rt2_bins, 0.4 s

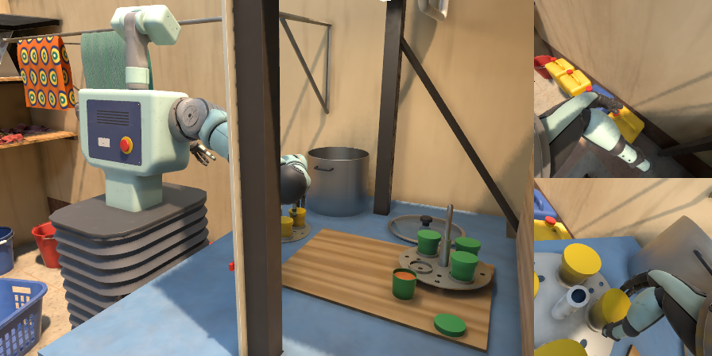R 351 -362 824, 0 0 -100, 98 21 0, 59, tips 11 5 104, 18 76 105, 2 77 105. L 435 80 929, 44 -57 -70, -47 -81 36, 81, tips 13 10 103, 18 -89 104, 3 -90 105. Base. Camera -728 -906 1298, 82 50 -29, 52 -86 -2

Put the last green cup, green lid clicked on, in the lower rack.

0 126 88 157 128 128 94 0 130 114 126 128 137 127 129 138 128 128 128 128 128 128 128 0 128 128 128 128 128 128 128 128 128 128 128 128
